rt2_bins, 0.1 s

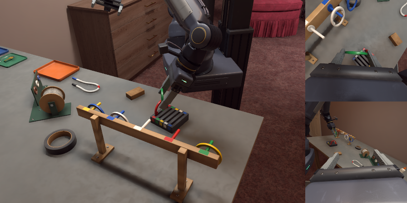R 430 -75 273, 12 99 -11, 93 -8 36, 110. L 248 493 137, 53 -4 -84, -9 -100 0, 69. Camera 322 1131 580, -5 -81 -58, -99 10 -6

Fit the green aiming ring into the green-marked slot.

0 128 128 128 128 128 128 0 127 124 128 128 130 114 118
